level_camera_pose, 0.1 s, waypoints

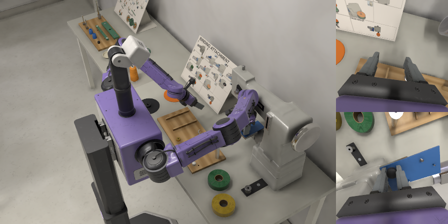R 284 1417 1294, 0 100 -1, -30 0 95, 25. L 68 1474 1561, 56 76 33, 51 -1 -86, 66. Base. Camera 1627, -4 70 71, 100 6 0
R571854574500600499470500595025 L517868640556576533551499414066 B500500500

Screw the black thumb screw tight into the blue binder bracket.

R571854573499600499567501574000 L517868640556576533551500414066 B500500501
